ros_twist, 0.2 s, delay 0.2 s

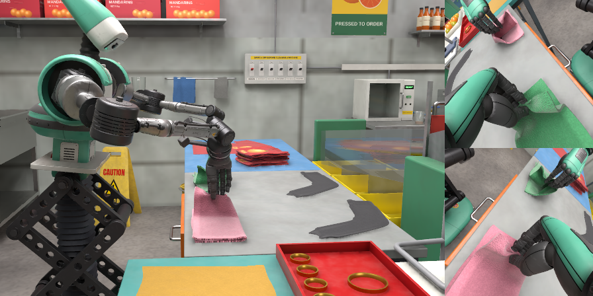R 418 -170 869, 0 -5 -100, -1 100 -5, 0, tips 16 33 124, 21 48 125, 4 48 126, -13 47 122, -28 49 109. L 435 147 870, 0 4 -100, -2 100 4, 1, tips 16 -33 125, 21 -49 125, 3 -48 126, -12 -47 122, -28 -49 109. Base. Camera 349 -1511 1240, 7 98 -17, 100 -7 0

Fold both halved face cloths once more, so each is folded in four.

right_twist: {linear: {x: -0.001, y: -0.197, z: 0.039}, angular: {x: 0.54, y: 0.02, z: -0.02}}
right_gripper: {position: 0.000}
right_thumb: {thumb_x: 0.000, thumb_y: 0.000, thumb_z: 0.000}
right_index: {index_x: 0.000, index_y: 0.000, index_z: 0.000}
right_middle: {middle_x: 0.000, middle_y: 0.000, middle_z: 0.000}
right_ring: {ring_x: 0.000, ring_y: 0.000, ring_z: 0.000}
right_little: {little_x: 0.000, little_y: 0.000, little_z: 0.000}
left_twist: {linear: {x: -0.001, y: 0.201, z: 0.047}, angular: {x: -0.57, y: 0.02, z: -0.01}}
left_gripper: {position: 0.000}
left_thumb: {thumb_x: 0.000, thumb_y: 0.000, thumb_z: 0.000}
left_index: {index_x: 0.000, index_y: 0.000, index_z: 0.000}
left_middle: {middle_x: 0.000, middle_y: 0.000, middle_z: 0.000}
left_ring: {ring_x: 0.000, ring_y: 0.000, ring_z: 0.000}
left_little: {little_x: 0.000, little_y: 0.000, little_z: 0.000}
cmd_vel: {linear: {x: 0.000, y: 0.000}, angular: {z: 0.00}}
